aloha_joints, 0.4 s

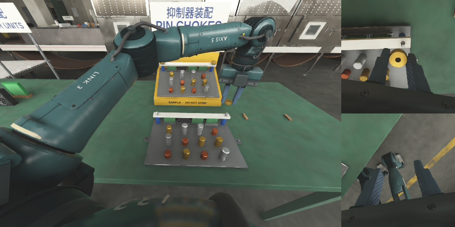R joints 138 70 -104 113 -63 112 63, 341 -331 1053, 0 0 -100, -30 -96 0, 50. L joints 109 0 -97 57 -70 95 62, 522 -29 981, -1 -1 -100, 10 -100 0, 27. Torso joints 280. Base. Head 23 40. Camera 108 33 1218, 71 30 -64, 39 -92 0
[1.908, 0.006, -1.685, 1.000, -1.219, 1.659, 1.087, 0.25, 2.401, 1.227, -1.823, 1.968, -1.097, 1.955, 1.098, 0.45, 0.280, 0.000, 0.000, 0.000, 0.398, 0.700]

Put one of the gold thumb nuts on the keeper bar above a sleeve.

[1.891, -0.029, -1.691, 0.974, -1.228, 1.640, 1.095, 0.00, 2.401, 1.228, -1.823, 1.968, -1.096, 1.954, 1.098, 0.45, 0.280, 0.000, 0.000, 0.000, 0.397, 0.699]
